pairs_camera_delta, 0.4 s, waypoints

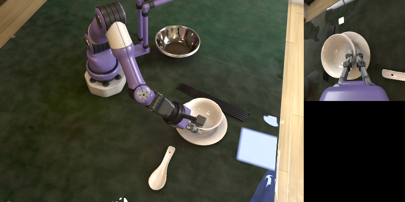R 146 85 857, 66 40 64, -35 91 -21, 7. Camera 797, 1 -59 -81

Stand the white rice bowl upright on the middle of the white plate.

position x=-1 y=+8 z=+11 rotation rx=+0.2 ry=+0.1 rz=-0.1 grip=+35
